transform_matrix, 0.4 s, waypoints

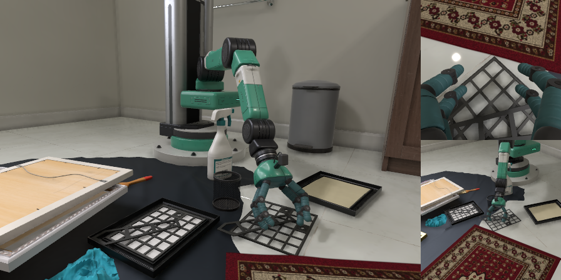R 619 -517 51, 52 -46 -72, -67 -75 0, 79, tips 18 -47 147, 18 48 147, -18 47 146, -18 -47 147. Camera 772 -1086 367, -53 82 -22, 84 55 2
matrix: 0.539 -0.665 0.516 0.619 -0.479 -0.746 -0.462 -0.517 0.693 0.002 -0.721 0.051; gripper: 0.079; thumb: 0.018 -0.047 0.147; index: 0.018 0.048 0.147; middle: -0.018 0.047 0.146; ring: -0.018 -0.047 0.147

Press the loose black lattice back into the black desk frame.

matrix: 0.539 -0.665 0.517 0.619 -0.478 -0.747 -0.462 -0.517 0.694 0.002 -0.720 0.048; thumb: 0.018 -0.046 0.147; index: 0.018 0.047 0.147; middle: -0.018 0.047 0.147; ring: -0.018 -0.048 0.147
